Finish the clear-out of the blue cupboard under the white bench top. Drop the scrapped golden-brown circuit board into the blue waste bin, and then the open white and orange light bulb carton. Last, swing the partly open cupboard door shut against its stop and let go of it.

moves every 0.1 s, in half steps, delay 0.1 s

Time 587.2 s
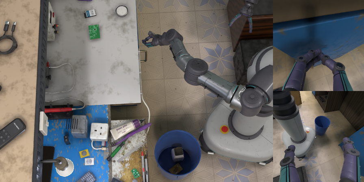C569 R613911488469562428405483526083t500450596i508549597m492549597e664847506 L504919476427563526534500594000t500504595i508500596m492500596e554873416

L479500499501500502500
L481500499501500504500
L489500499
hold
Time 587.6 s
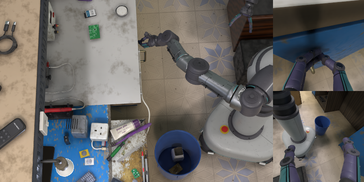C569 R613911488469562428405483526083t500450596i508549597m492549597e664847506 L499920476426562526534500594000t500504595i508500596m492500596e556875418

hold
L515492500499504496500
L534484501497510495500t500498499i500501500m500501499
L558478499494518493500t500508504i500490504m500490504e466466459
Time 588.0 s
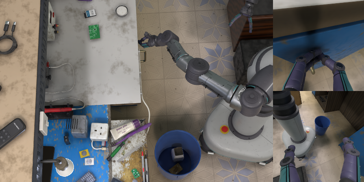C569 R613911488469562428405483526083t500450596i508549597m492549597e664847506 L500919476427562527535500594000t500504595i508500596m492500596e555874417

L577472500493522489500t500530505i500468505m500468505e469468461
L583466502492524488500t500541502i500455501m500456501
L581468501492524488500t500538497i500460497m500461497
L564476499494520491500
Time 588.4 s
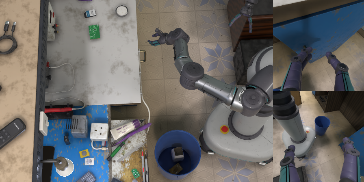C569 R613911488469562428405483526083t500450596i508549597m492549597e664847506 L516913476436569535549502587041t500527601i508475602m492475602e549867409

L544484501494514493500t500510496
L523490502m500495498
hold
hold
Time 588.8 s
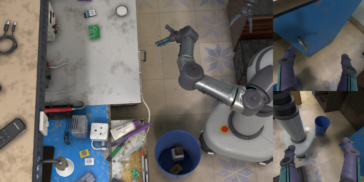C569 R613911488469562428405483526083t500450596i508549597m492549597e664847506 L526909477444573538558502581083t500549596i508451597m492452597e548862407

hold
hold
hold
hold
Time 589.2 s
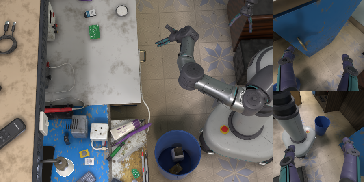C569 R613911488469562428405483526083t500450596i508549597m492549597e664847506 L526909477444573538558502581083t500550596i508451597m492451597e548862407

hold
hold
hold
hold
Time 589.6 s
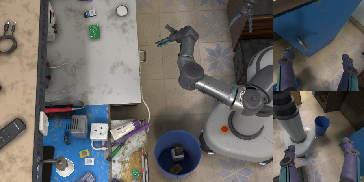C569 R613911488469562428405483526083t500450596i508549597m492549597e664847506 L526909477444573538558502581083t500550596i508451597m492451597e548862407

done
